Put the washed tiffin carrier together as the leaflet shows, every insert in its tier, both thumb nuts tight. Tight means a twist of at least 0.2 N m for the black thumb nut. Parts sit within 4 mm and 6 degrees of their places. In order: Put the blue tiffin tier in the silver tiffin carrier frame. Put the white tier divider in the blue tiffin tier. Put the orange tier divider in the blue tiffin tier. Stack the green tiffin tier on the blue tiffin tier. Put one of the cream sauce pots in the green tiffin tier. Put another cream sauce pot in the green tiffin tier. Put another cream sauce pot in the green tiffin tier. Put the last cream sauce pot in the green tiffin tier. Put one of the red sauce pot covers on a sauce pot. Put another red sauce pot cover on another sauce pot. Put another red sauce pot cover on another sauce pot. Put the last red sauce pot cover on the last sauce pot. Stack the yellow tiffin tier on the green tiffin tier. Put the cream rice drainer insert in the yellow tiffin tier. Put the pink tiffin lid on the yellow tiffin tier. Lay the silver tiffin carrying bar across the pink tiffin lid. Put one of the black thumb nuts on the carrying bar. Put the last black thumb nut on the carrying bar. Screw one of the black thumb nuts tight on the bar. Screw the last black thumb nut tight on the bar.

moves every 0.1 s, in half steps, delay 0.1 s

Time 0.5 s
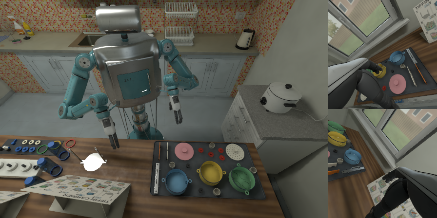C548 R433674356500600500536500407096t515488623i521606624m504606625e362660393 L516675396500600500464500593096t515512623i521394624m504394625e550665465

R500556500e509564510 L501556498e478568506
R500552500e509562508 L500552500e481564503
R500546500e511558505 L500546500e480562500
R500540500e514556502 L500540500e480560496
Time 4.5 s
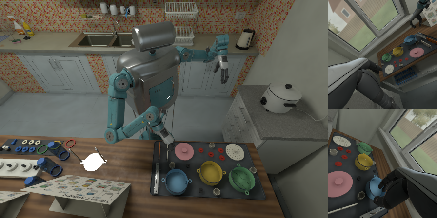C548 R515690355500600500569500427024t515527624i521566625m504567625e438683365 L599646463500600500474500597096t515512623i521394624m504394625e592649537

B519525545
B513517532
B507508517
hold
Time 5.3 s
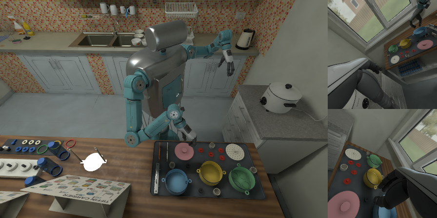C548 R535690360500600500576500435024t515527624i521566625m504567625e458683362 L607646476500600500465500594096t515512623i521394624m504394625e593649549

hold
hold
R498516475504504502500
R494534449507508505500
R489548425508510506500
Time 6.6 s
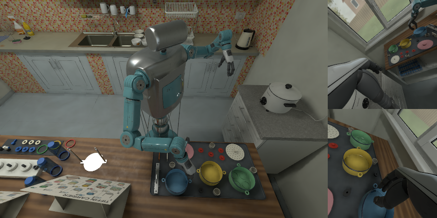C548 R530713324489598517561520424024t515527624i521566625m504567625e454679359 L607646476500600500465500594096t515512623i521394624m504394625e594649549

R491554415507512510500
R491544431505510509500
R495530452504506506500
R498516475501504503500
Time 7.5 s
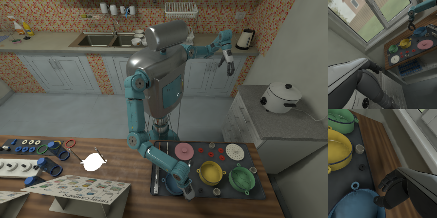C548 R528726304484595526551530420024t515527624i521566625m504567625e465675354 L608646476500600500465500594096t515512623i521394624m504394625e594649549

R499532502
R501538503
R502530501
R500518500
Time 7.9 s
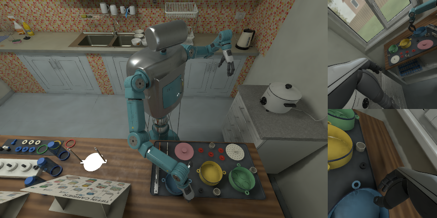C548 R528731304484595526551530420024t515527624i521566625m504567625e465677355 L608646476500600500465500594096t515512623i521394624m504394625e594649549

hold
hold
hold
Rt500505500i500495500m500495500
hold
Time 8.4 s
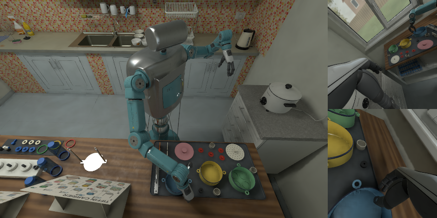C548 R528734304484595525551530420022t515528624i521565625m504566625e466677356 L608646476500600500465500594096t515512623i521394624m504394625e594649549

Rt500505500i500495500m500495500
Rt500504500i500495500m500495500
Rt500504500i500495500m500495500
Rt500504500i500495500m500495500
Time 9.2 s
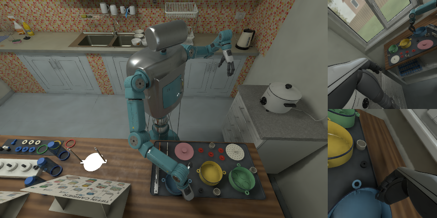C548 R528734304484595525551530420001t515537625i521554626m504553626e466677356 L608646476500600500465500594096t515512623i521394624m504394625e594649549

Rt501510496i499494497m500498498
Rt502517493i499490495m500496497
R497488503t502518493i499488495m500495498
R492464508500498500500i499488495
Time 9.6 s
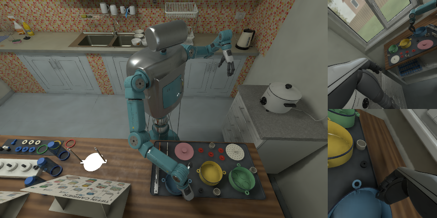C548 R528734304484595525551530420000t515539624i521553625m504553625e466677356 L608646476500600500465500594096t515512623i521394624m504394625e594649549

R479440519500496500500m501495498
R462426536500494500500
R449418547500492500500
R444416552500492500500
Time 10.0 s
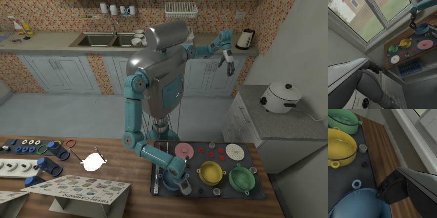C548 R522721309484596524554529421000t515539624i521552625m505553625e458677355 L608646476500600500465500594096t515512623i521394624m504394625e594649549

R444416552502492501500
R444416552502490501500
R444416552502490501500
R444416552501492503500
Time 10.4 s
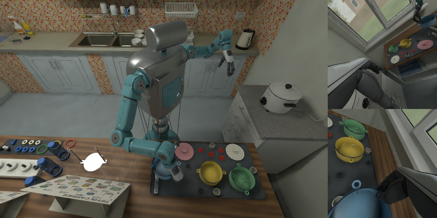C548 R511704320483596522559528424000t515539624i521552625m505553625e443673355 L608646476500600500465500594096t515512623i521394624m504394625e594649549

R444416552504492502500e439452489
R445418550504492502500e427424483
R450426546502492501500e428412484
R460440537502494501500e443422490
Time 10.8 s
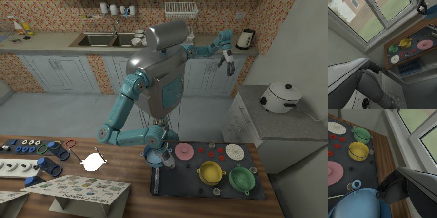C548 R498685331481596521564528428000t515539624i521552625m505553625e425659353 L607646476500600500465500594096t515512623i521394624m504394625e594649549

R476462525e465448496
R491482511502498501500
hold
hold
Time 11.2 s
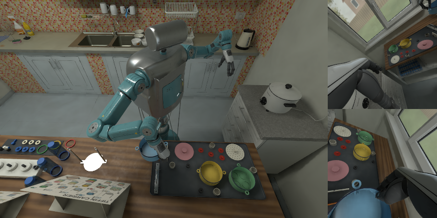C548 R495680335481596521565528430000t515539624i521552625m505553625e421652353 L608646476500600500465500594096t515512623i521394624m504394625e594649549

hold
hold
B499500499
R500500500502500501500 B497500492
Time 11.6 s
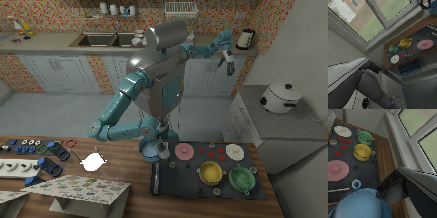C548 R495680335481596521565528430000t515539624i521552625m505553625e421652353 L608646476500600500465500594096t515512623i521394624m504394625e594649549

B492500478
R498498499 B486501463
B481502450
B477502440
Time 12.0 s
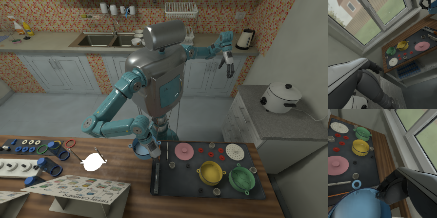C548 R478680339483596523558529424000t515539624i521552625m505553625e406652364 L604646468500600500474500597096t515512623i521394624m504394625e598649542

B475503433
R499500502 B474503430
B474503431
B476502436
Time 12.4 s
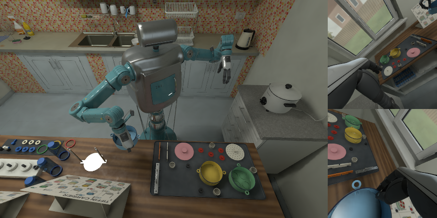C548 R444680353488596526541529413000t515539624i521552625m505553625e379652393 L595646453500600500495500600096t515512623i521394624m504394625e604649527

R500498500501500503500 B479502444
B483502454
B488501467
B494501483
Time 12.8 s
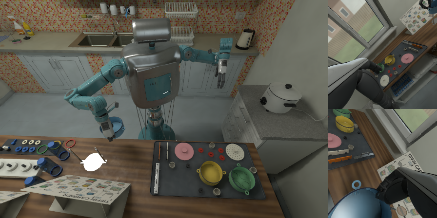C548 R425680366491596528528529409000t515539624i521552625m505553625e367652412 L588646445500600500509500600096t515512623i521394624m504394625e607649517

R501500498
hold
hold
hold
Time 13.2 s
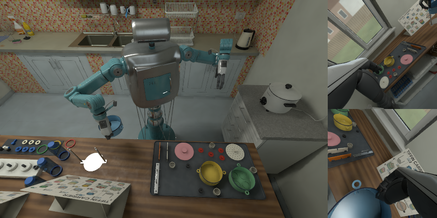C548 R423680368491596528527529408000t515539624i521552625m505553625e365652417 L587646443500600500510500599096t515512623i521394624m504394625e607649515

hold
R478498481502494501500
R456500461501488503500
R436500446501482503500
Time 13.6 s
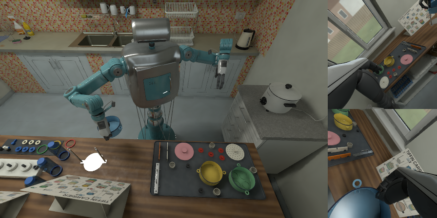C548 R420680365490595528529530409000t515539624i521552625m505553625e365651417 L587646444500600500510500599096t515512623i521394624m504394625e607649515

R427500437501480503500
R424498434503480503500
R424498434503478503500
R424498434501478503500
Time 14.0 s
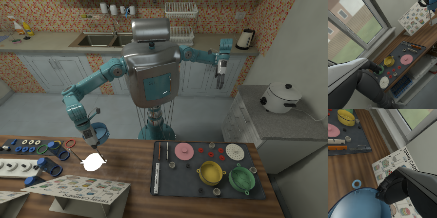C548 R405680352485595528541532415000t515539624i521552625m505553625e363648417 L587646444500600500510500599096t515512623i521394624m504394625e607649515

R427500437501480503500
R439500449503484503500
R457498464501488503500
R478498481501492503500
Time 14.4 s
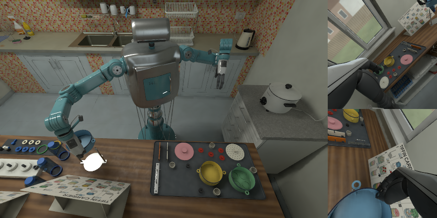C548 R390680340480594527552533422000t515539624i521552625m505553625e365643411 L587646443500600500510500599096t515512623i521394624m504394625e607649515

hold
R500500500
hold
hold
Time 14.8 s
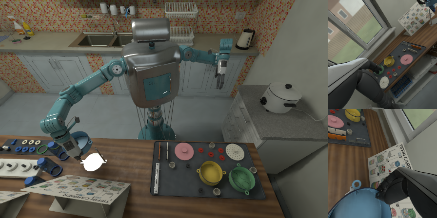C548 R389680339479594527553534423000t515539624i521552625m505553625e366643410 L587646444500600500510500599096t515512623i521394624m504394625e607649515

hold
R502520501
R503542499497500501500
R503558499
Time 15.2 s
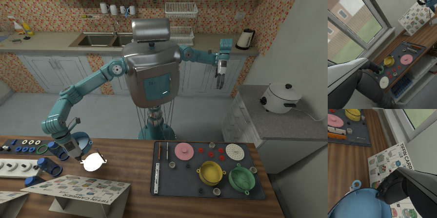C548 R389683339479594527553534422000t515539624i521552625m505553625e366644410 L587646444500600500510500599096t515512623i521394624m504394625e607649515

R502560501
R502556501
R500546500
R500528500
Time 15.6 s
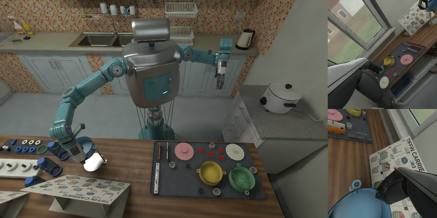C548 R389695339479594525553533422000t515539624i521552625m505553625e366648412 L587646444500600500510500599096t515512623i521394624m504394625e607649515

hold
hold
hold
hold
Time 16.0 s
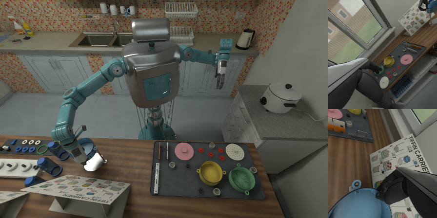C548 R389698339479594525553533422000t515539624i521552625m505553625e367650412 L587646444500600500510500599096t515512623i521394624m504394625e607649515

R499504502
R499508502
R500512500503498499500
R500512500
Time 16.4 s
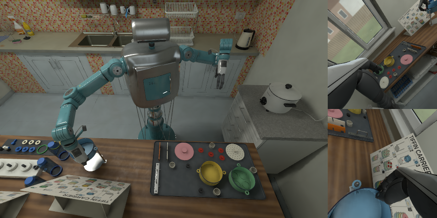C548 R389699339479594525553533422000t515539624i521552625m505553625e367650413 L587646444500600500510500599096t515512623i521394624m504394625e607649515

R500508500500500500500
hold
hold
hold
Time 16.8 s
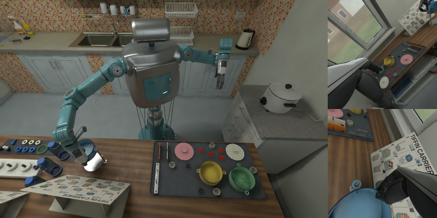C548 R389700339479594526554533422000t515539624i521552625m505553625e367651413 L587646444500600500510500599096t515512623i521394624m504394625e607649515

hold
R500522500
R500548500
R502564501
R500562500
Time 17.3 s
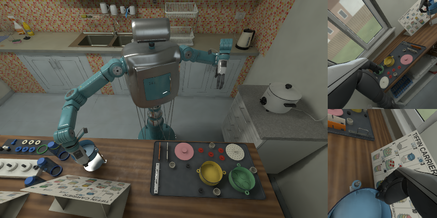C548 R389705339479594526554533422000t515539624i521552625m505553625e368653413 L587646444500600500510500599096t515512623i521394624m504394625e607649515

R500564500
R500564500
R500564500
R500562500
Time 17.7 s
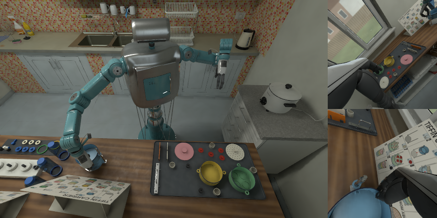C548 R389720339479594526554533422000t515539624i521552625m505553625e372661413 L587646444500600500510500599096t515512623i521394624m504394625e607649515

R502556501
R500546500
R500534500
R500522500
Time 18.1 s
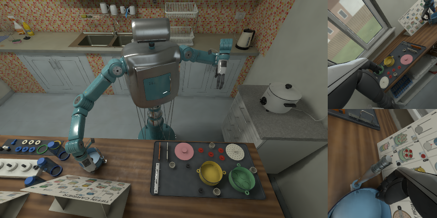C548 R389731339479594526554533422000t515539624i521552625m505553625e375664413 L587646444500600500510500599096t515512623i521394624m504394625e607649515

hold
hold
hold
R500502500500502500500t501509497i500495498m500497499
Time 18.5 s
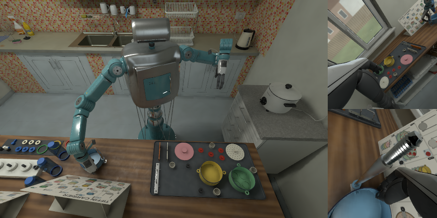C548 R389733339479594525554533422000t515539624i521552625m505553625e376666413 L587646444500600500510500599096t515512623i521394624m504394625e607649515

Rt500499500i500500501m500499500
R500502500500500500500i500501500m500501500
Rt500499500i500502500m500502500
Rt500499500i500503500m500503500
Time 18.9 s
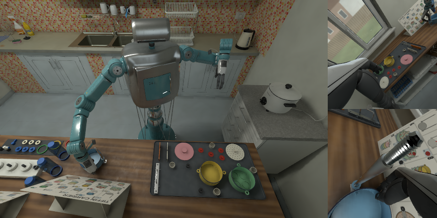C548 R389734339479594525553533422002t515536625i521553626m505553625e376666413 L587646444500600500510500599096t515512623i521394624m504394625e607649515

Rt500498500i500503500m500504500
Rt500492499i500510499m500509500
Rt500493499m500509500
Rt500496500i500507500
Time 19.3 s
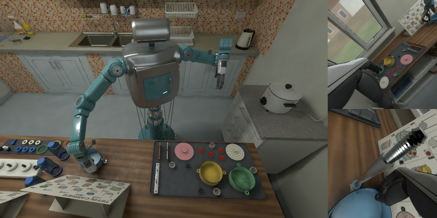C548 R389734339479594525553533422009t515534624i521557625m505558625e376666413 L587646444500600500510500599096t515512623i521394624m504394625e607649515

hold
R502486501
R502464501
R519452506499496497500
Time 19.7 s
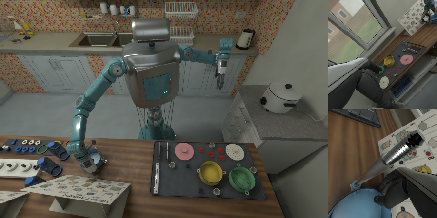C548 R389733339479594525553533422020t515529624i521565625m505565625e375665413 L587646444500600500510500599096t515512623i521394624m504394625e607649515

R551454514499488493500
R581470520500482491500
R596488525500480491500
R606502527499478488500
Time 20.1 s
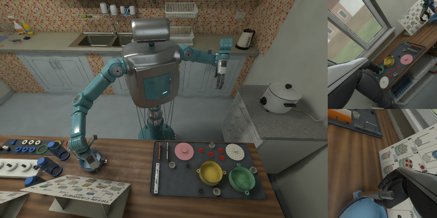C548 R399724341481595523560530426020t515529624i521565625m505565625e373663414 L587646444500600500510500599096t515512623i521394624m504394625e607649515

R608506528499476488500
R608504528497476488500
R608504528496476489500
R606506527498476490500
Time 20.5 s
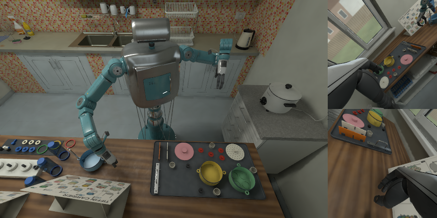C548 R421725347484597519574524437020t515529624i521565625m505565625e377668414 L587646444500600500510500599096t515512623i521394624m504394625e607649515

R606506527498476490500
R605504529496476489500
R606504527495476491500
R606504527495476491500
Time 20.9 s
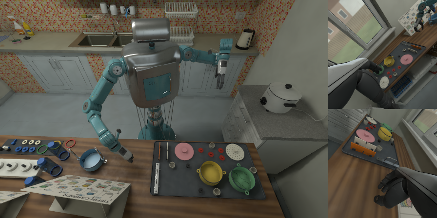C548 R444726352488598514585517450020t515529624i521565625m505565625e385675413 L587646444500600500510500599096t515512623i521394624m504394625e607649515

R608504528495476491500
R608504528495476491500
R606506527495476491500
R606506527495476491500
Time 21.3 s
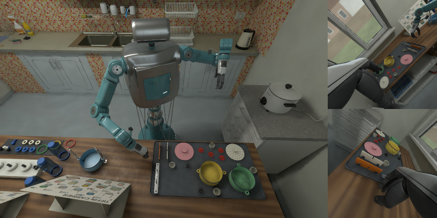C548 R469727359492599508594510468020t515529624i521565625m505565625e399681409 L587646444500600500510500599096t515512623i521394624m504394625e607649515

R607504529495476491500
R605504529494476493500
R606504527494476493500
R594504524493478495500
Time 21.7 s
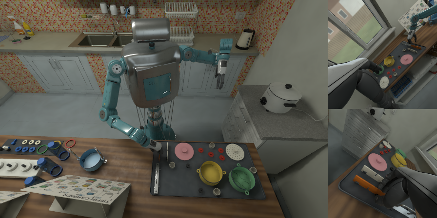C548 R492728364497600503599504484020t515529624i521565625m505565625e414684406 L587646444500600500510500599096t515512623i521394624m504394625e607649515

R574504519495482496500
R547502512497488497500
R522502505
hold
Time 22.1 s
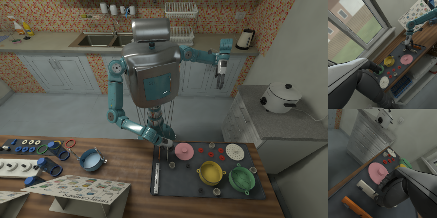C548 R506729368499600500600501496020t515529624i521565625m505565625e423685405 L587646444500600500510500599096t515512623i521394624m504394625e607649515

hold
hold
R500508500t500502500i500499500
R500518500t501509498i500494499m500498500
R500524500t500503499i500498499m499500500
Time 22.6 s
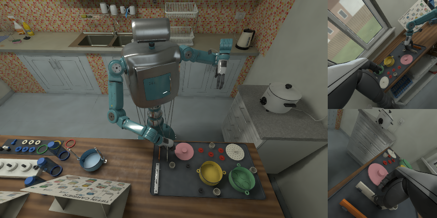C548 R506730368499600500600501496019t515531624i521564625m505565625e423685405 L587646444500600500510500599096t515512623i521394624m504394625e607649515

R500524500t500508498i500495498m500497499
R500526500t499496501i500502501m500499500
R500524500
R499516502
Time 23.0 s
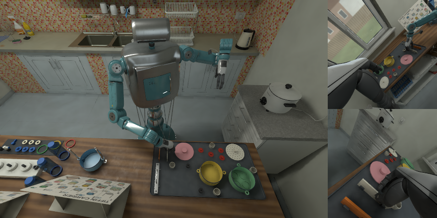C548 R506734368499600500600501496010t515536623i521560624m504563625e423686406 L587646444500600500510500599096t515512623i521394624m504394625e607649515

hold
hold
hold
Rt500505500i500494499m500496500
hold
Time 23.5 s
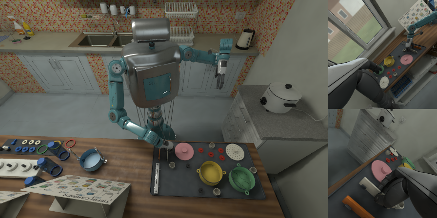C548 R506736368499600500600501496016t515531624i521563626m504563625e424686407 L587646444500600500510500599096t515512623i521394624m504394625e607649515

Ri500495500m500496500
Rt500504500i500496500m500496500
Rt500504500i500496500m500496500
Rt500504500i500495500m500495500
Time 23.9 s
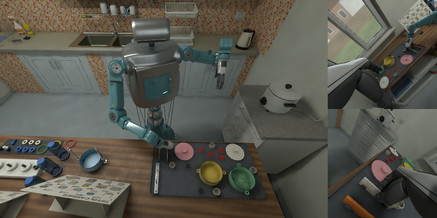C548 R506736368499600500600501496006t515536624i521556625m504558625e424686407 L587646444500600500510500599096t515512623i521394624m504394625e607649515

Rt500504500i500497500m500495500
Rt500499500i500501500m500495500
Rt501507498i499496498m500499499
Rt502514495i499492497m500498498
